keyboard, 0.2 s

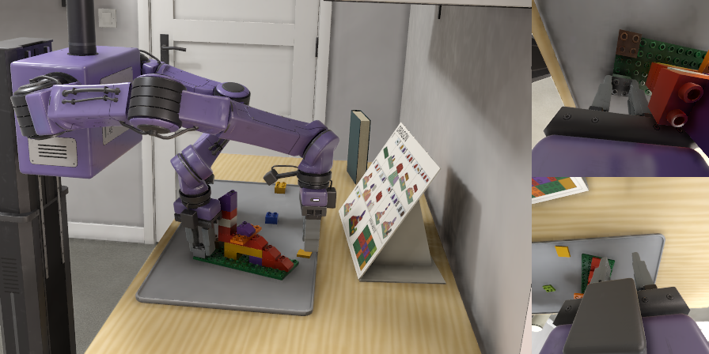R 109 542 1257, 0 100 0, 1 0 -100, 42. L -127 619 1384, 9 98 19, 90 0 -43, 31. Base. Camera 655, 1 31 95, 100 -3 0

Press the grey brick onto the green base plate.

L> f8 x30
